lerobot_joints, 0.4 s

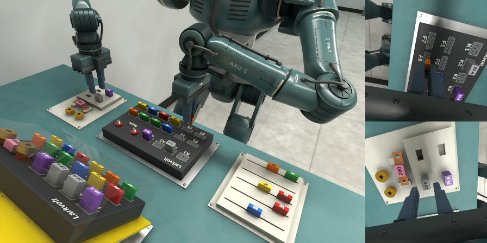R joints 92 62 -109 116 -97 74 -35, 395 -270 871, 0 0 -100, -100 0 0, 28. L joints 60 26 -70 115 68 -106 171, 367 64 891, 0 0 -100, 100 0 0, 8. Torso joints 387. Base. Camera 815 303 1265, -68 -39 -61, -54 84 7
{"right_j1.pos": 92.0, "right_j2.pos": 62.2, "right_j3.pos": -108.5, "right_j4.pos": 116.1, "right_j5.pos": -96.8, "right_j6.pos": 74.3, "right_j7.pos": -35.2, "right_grip.pos": 25, "left_j1.pos": 60.4, "left_j2.pos": 26.2, "left_j3.pos": -70.4, "left_j4.pos": 114.8, "left_j5.pos": 67.6, "left_j6.pos": -105.5, "left_j7.pos": 170.8, "left_grip.pos": 7, "t1.pos": 387.1, "forward.pos": 0.0, "left.pos": 0.0, "turn_left.pos": 0.0}

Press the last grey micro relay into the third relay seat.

{"right_j1.pos": 91.2, "right_j2.pos": 62.1, "right_j3.pos": -108.9, "right_j4.pos": 115.7, "right_j5.pos": -97.6, "right_j6.pos": 73.6, "right_j7.pos": -35.2, "right_grip.pos": 25, "left_j1.pos": 59.6, "left_j2.pos": 26.3, "left_j3.pos": -71.0, "left_j4.pos": 114.5, "left_j5.pos": 66.5, "left_j6.pos": -104.6, "left_j7.pos": 170.5, "left_grip.pos": 0, "t1.pos": 387.1, "forward.pos": 0.0, "left.pos": 0.0, "turn_left.pos": 0.0}
